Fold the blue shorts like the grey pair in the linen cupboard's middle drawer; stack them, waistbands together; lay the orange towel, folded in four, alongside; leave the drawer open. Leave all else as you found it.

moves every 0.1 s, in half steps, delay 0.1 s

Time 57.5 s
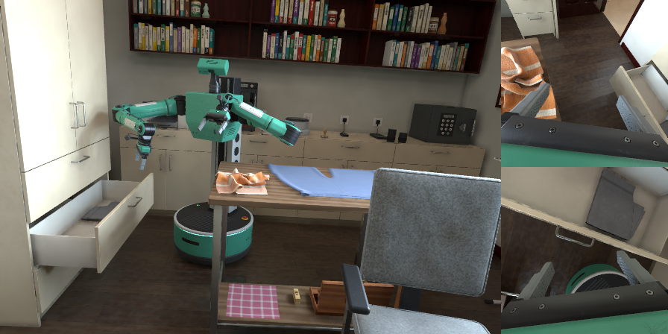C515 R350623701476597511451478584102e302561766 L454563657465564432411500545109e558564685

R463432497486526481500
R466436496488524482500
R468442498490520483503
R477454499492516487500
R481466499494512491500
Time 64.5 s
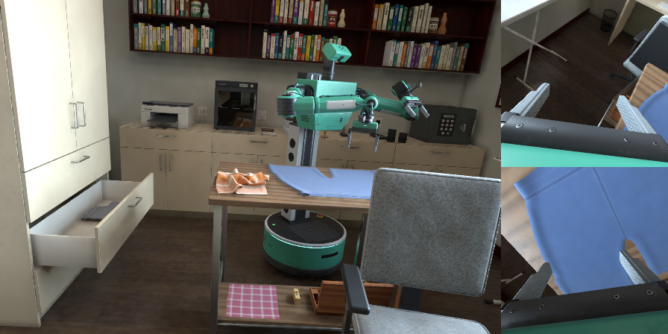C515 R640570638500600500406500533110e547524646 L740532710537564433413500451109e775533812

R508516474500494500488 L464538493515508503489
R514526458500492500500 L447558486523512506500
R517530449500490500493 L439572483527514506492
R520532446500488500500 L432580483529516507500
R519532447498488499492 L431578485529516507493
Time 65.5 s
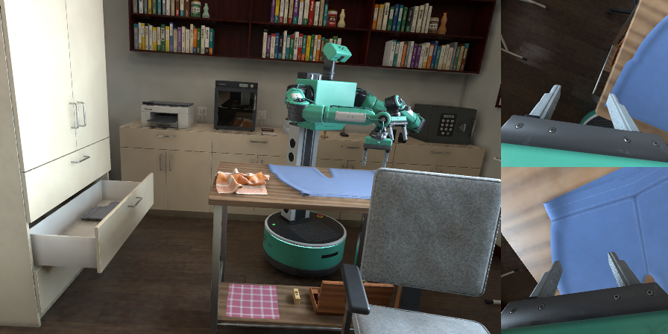C515 R650585613500600501401500516067e561529645 L710568702515592463403506477067e768549782

R519532447498488499492 L433576489529516507492e480504441
R519530447497490501500 L434574487529516507500e471514439
R519530447497490501494 L434574487529516507494
R520530453500490500500 L440568489526514508500
R518526459500490500497 L445560492524514507497
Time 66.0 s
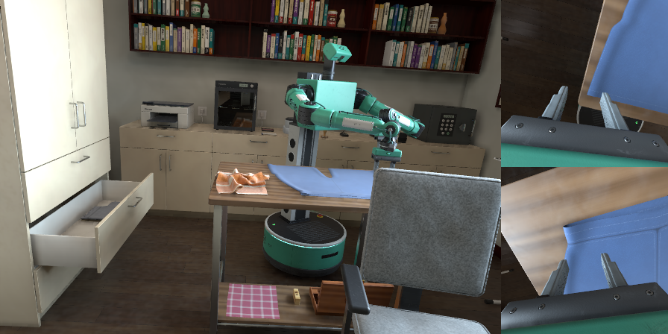C515 R655595598500600500400500505053e573532645 L693589698504599488400503493053e760555765

R514518468498492499500 L458544494518510505500
R510512478 L471532497512508503500
R505504489498498499500 L484516499
hold
hold
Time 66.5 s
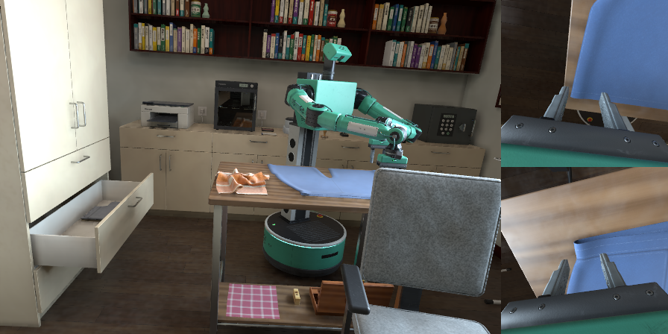C515 R658599591500600500400500500050e583534647 L684599697501600500400501501050e752561757

hold
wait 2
L501498503
L502498504
hold
hold
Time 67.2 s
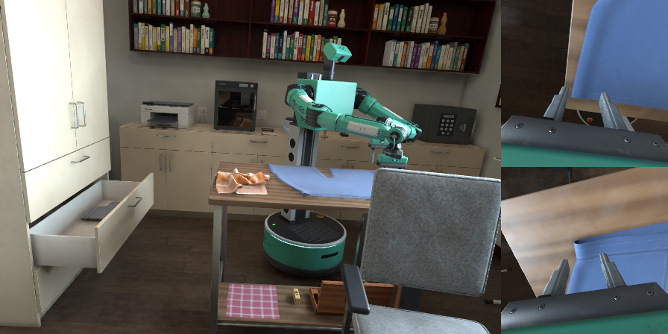C515 R658599591500600500400500500050e583534647 L685599697500600500400500501050e753561757

hold
R500518500 L499518509
R501536498 L499538516
R502546501 L498546513
R501542503 L499544504
R498538503 L499538502
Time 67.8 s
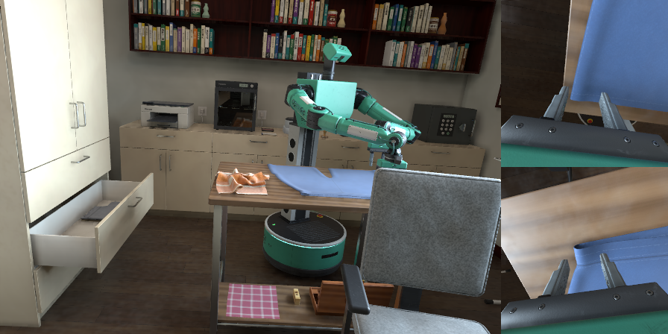C515 R659605591500600500400500500050e585537648 L685605699500600500400500501050e752564760

R498532503 L499532502
R499524502 L499524502
R501518503 L502520501
R501514503 L501514503
R499514502 L499512502
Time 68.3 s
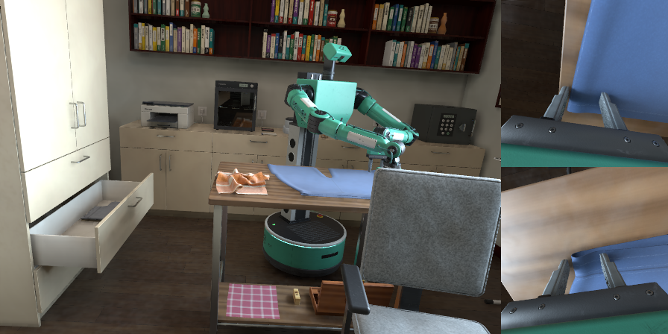C515 R659614591500600500400500500050e587541649 L685614699500600500400500501050e751567762

hold
hold
R496508502501500498494 L497508501501500498492
R493504503501500498487e495496497 L494504501501500498487
R493502503 L494504501
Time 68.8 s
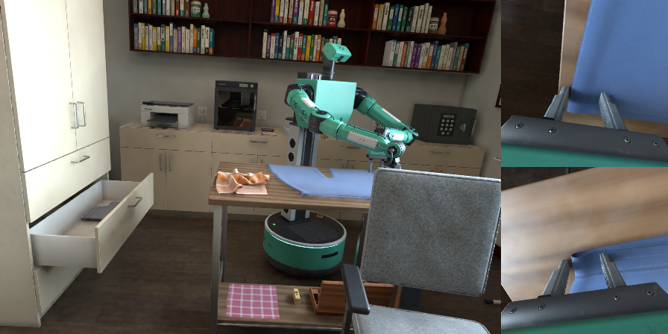C515 R658614591499600500400499500045e588541649 L684614699499600499400499501042e751567763

R493502503501500498490 L493504503501500498490
R491502503501500498490 L492504504501500498490
R491504503499500497494 L493504503499500497495
R489504502 L491504503
R489504502500500500492 L489504502500500500492
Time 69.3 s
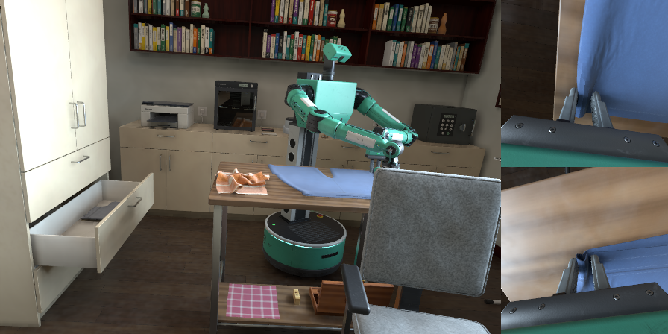C515 R657614591500600500400500500021e585540648 L683614699500600500400500500022e751568762

R487504501 L489504502
R490504501500500500495 L492504502500500500494
R490504501 L491504503
R490504501 L491504503
hold
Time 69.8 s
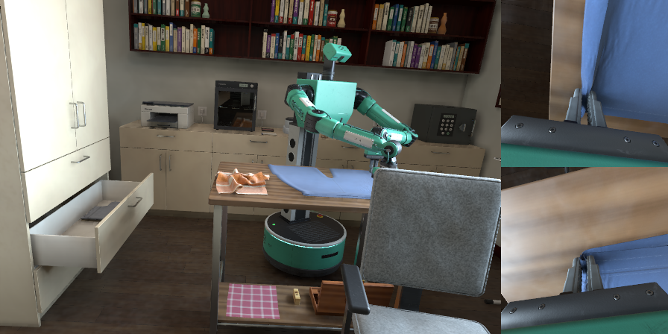C515 R655614591500600500400500500009e583540648 L681614699500600499400500500010e750568761

hold
R494504501500500500495 L496504502500500500495
R493504500500500500495 L496504502500500500495
R493504500
hold
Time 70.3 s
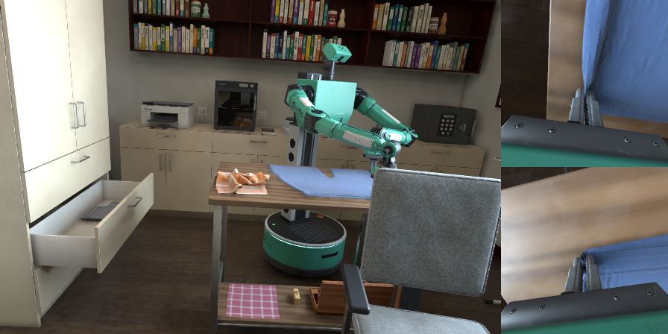C515 R655614591501600500400501500007e582540648 L680614699500600499400500500004e749569760

hold
L496504502500500500490
hold
L499504502
L499504502
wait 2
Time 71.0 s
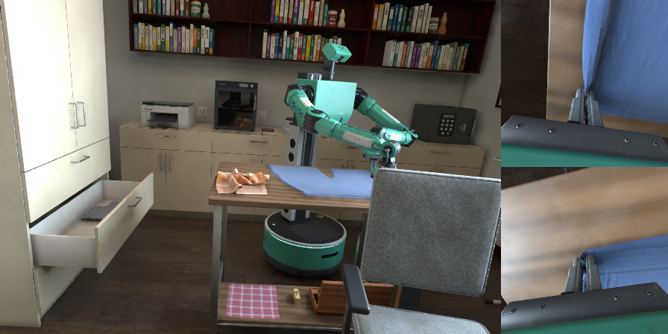C515 R654614591501600500400501500007e582540648 L680614699500600499400500500004e749569760

hold
R494494501 L496488502
R493482500 L493470503e502484487
R490468501 L492450502
R489458502 L486438503
R488456504 L481434504e503456463
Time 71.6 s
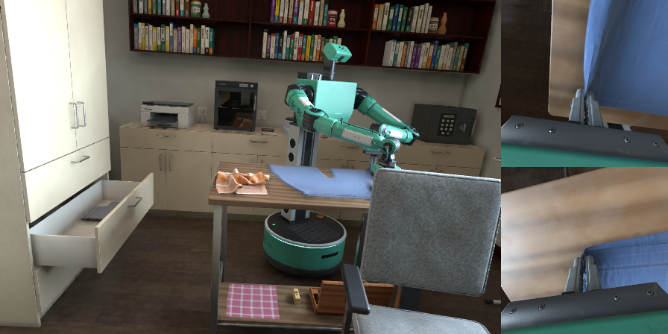C515 R653609591500600500400500500006e580539647 L679606699500600499400500500004e750566758

R486458503 L477436502e511430455
R483460500 L473438501e505430453
R478464500 L467442502502500501500e497438454
R474464502 L462444503e491438453
R472464503 L459446504e484448456
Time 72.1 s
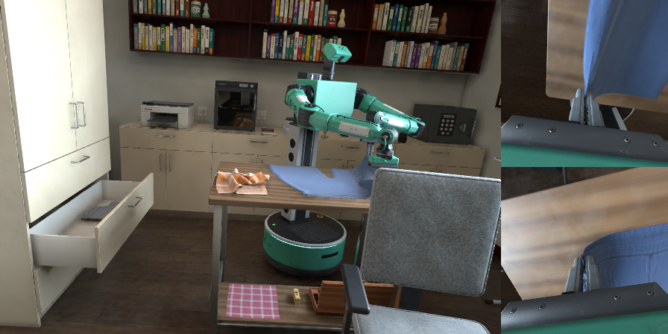C515 R648599591500600500400500500006e573534646 L672590699500600499400500500004e750551747

R470464502 L456446501e481444453
R470468502 L456448501e477448455
R472470503 L456450501e477446458
R471468500 L454452500e476438460
R470468502 L453452502e471446461
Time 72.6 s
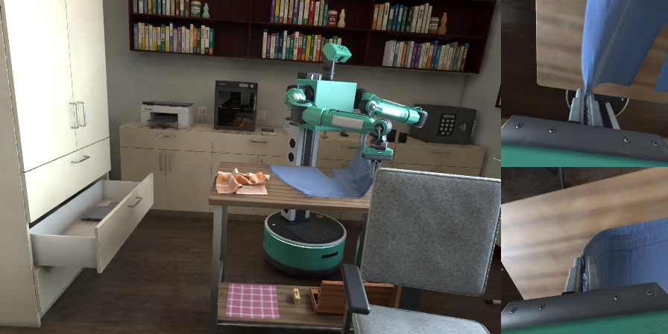C515 R641591591501600500400501500006e564530645 L660576699500600500400500500004e745535734

R470466502 L454450503
R470470502 L453452502
R470472502 L451456501e460460466
R472474503 L447460500e462440467
R472474503e483490500 L446464502e456450465
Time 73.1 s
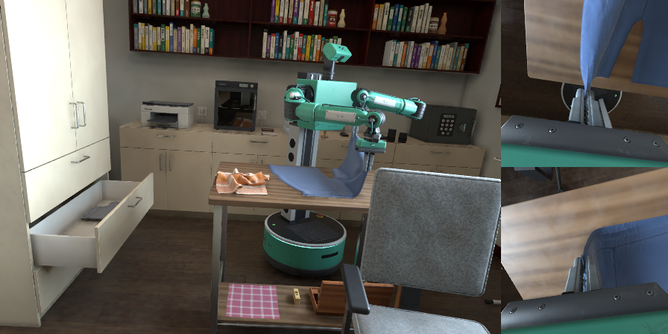C515 R632583590500600500400500500006e556527645 L646564698500600500400500500004e735523724

R472476503e483488500 L443466502
R472476503 L440468503
R472484503 L440474503500500500500
R470484502 L438476502
R470486502 L438480502
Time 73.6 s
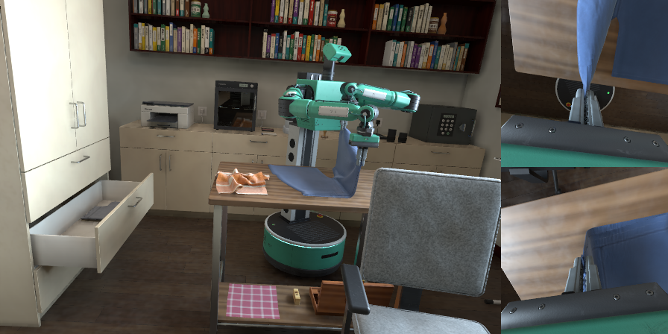C515 R624578590500600500400500500005e549524646 L630556698500600500400500500004e721514715

R470488502 L438484502
R472490503 L441488501
R473492504 L448490501
R479494503 L460492502
R484494502 L472494503
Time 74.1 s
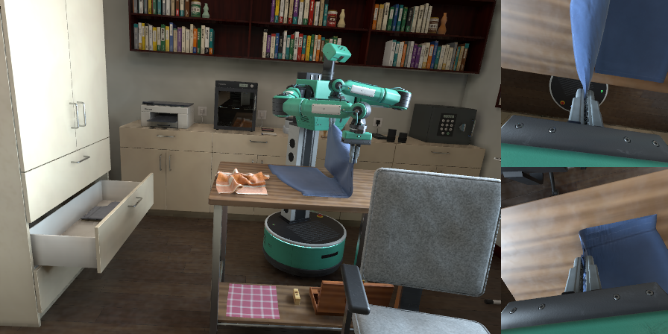C515 R616576590501600500400501500005e542524647 L614553697501600500400501500004e706511709

L484496502
L495498504
R501498503499500502500
hold
R501496503
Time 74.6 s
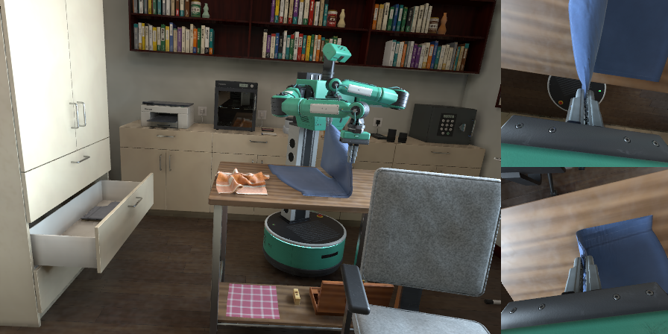C515 R615576590500600500400500500005e541523647 L611552697500600500400500500004e702510708

hold
R502496504
L502498504
hold
hold
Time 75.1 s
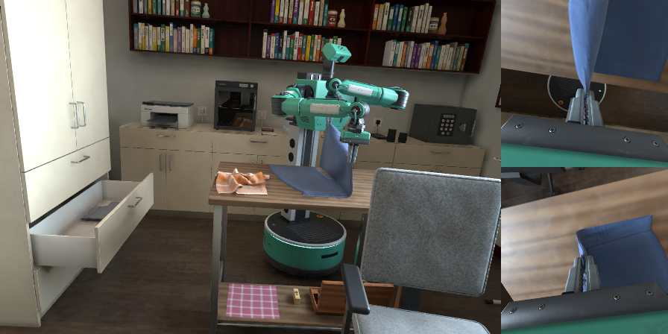C515 R615576590500600500400500500005e541523647 L612552697500600500400500500004e702510708

hold
hold
hold
hold
hold
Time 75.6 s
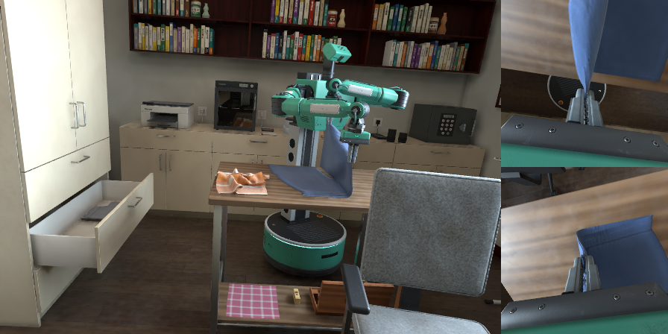C515 R615576590500600500400500500005e541523647 L612552697500600500400500500004e702510708

R503496502
L502498504 B500499500
R505496503 L507498504 B499498500
R508496503 L509498504 B498497500
R511496502 L509498504 B498496499
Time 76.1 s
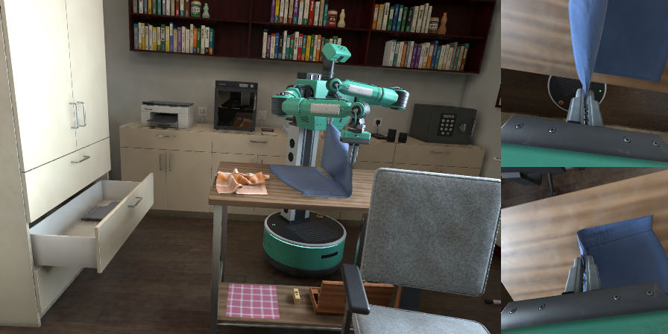C515 R615576590500600500400500500005e541523647 L612553697500600500400500500004e702510708

R512496503 L511498505 B498495499
R515498503 L514498505 B497494499
R517498504 L517498504 B497493500
R518496505 L518498505 B497492500
R523496506 L521498505 B496492499
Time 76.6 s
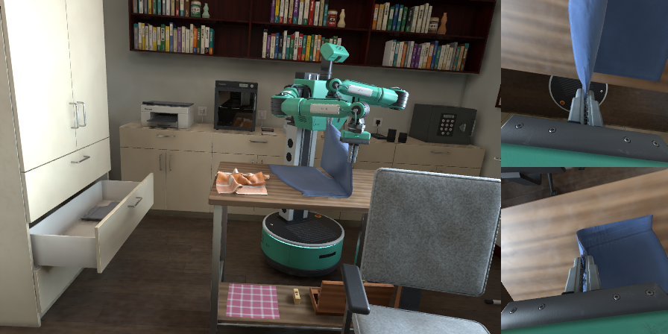C515 R615575590500600500400500500005e540524647 L612552698500600500400500500004e702510709

R524498504 L524498504 B496491498
R525496505e525496495 L525498505 B495490499
R528496505e528494495 L525498505 B495489499
R528498505 L527498506 B495489499
R531498504 L527498506500498500500 B495488498
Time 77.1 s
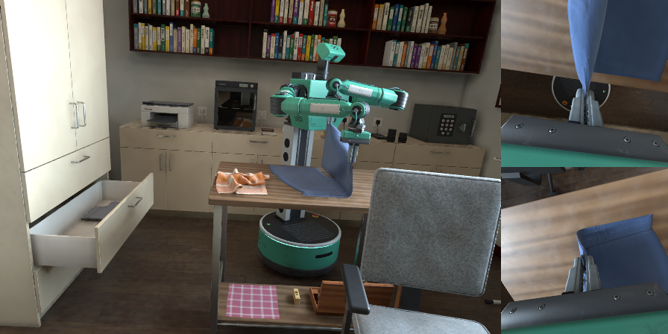C515 R615575590500600500400500501005e540523645 L612552698500600500400500501004e702511710

R533498505500498500500 L531498504 B494487498
R534496506 L533498505 B494487499
R534496506 L532498507 B494487499
R537496506 L534498506 B493486498
R537498506 L536498507 B493485498
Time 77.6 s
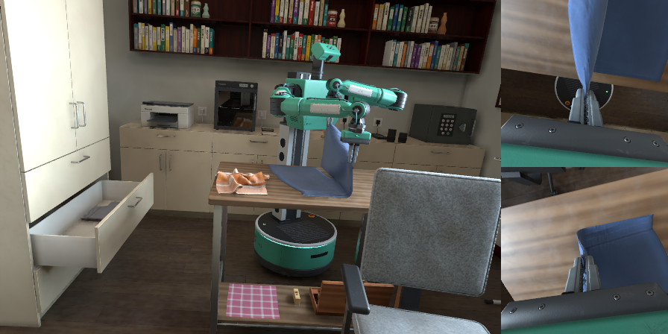C515 R616575590500600500400500500005e539523644 L612553698500600500400500501004e702512712

R535498505 L534498506 B493485498
R540498505 L537498506500498500500 B493485498
R540498505498498499500 L537498506 B493485499
R539496507 L537496506 B493484499
R539496507 L537496506 B493484498
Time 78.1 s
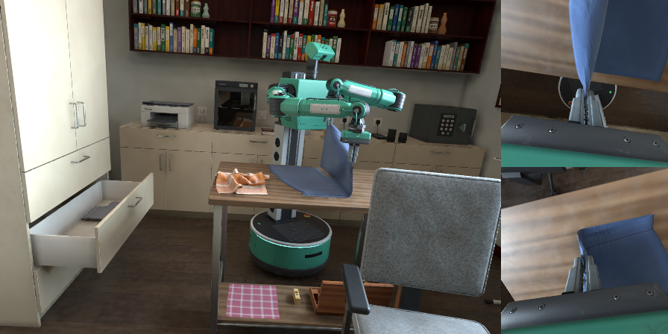C515 R616576591500600500400500500005e538523643 L612553698500600500400500500004e702513715

R537496506 L534498506 B493485498
R540498505e548494501 L537498506 B493485498
R542498506 L539498507 B493484498
R539496507 L537498506500498500500 B493484498
R535496505 L533498505 B493485499
